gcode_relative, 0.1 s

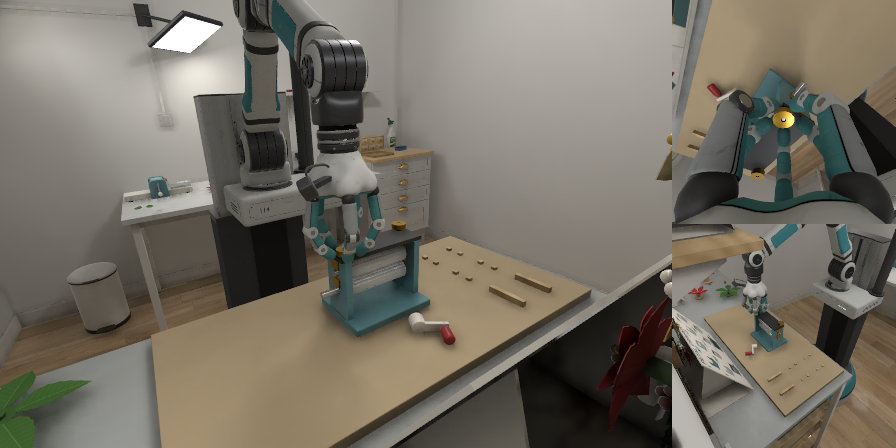R 588 -60 162, 0 0 -100, -95 32 0, 31, tips 0 -23 147, 23 -7 147, 14 19 146, -14 19 146, -22 -7 146. Base. Camera 1000 -302 373, -82 46 -34, 50 86 -6

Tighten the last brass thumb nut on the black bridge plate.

G91 G1 X0.1 Y-0.2 Z0.3 A0.0 B0.0 C-0.4 S30.5
M100 (thumb) 0.0 1.5 0.0
M100 (index) -1.9 0.4 0.0
M100 (ring) 0.5 -1.0 -0.5
M100 (little) 1.0 0.5 0.7
